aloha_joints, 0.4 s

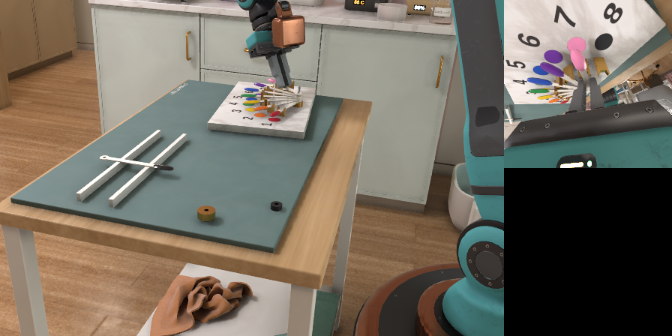R joints 33 16 103 2 95 -171, 558 -318 789, -44 33 -84, -67 -74 6, 9. Camera 254 881 1138, 27 -87 -42, -95 -31 4
[0.583, 0.273, 1.791, 0.037, 1.650, -2.979, 0.08]

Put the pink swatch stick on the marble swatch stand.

[0.583, 0.277, 1.794, 0.037, 1.644, -2.981, 0.22]
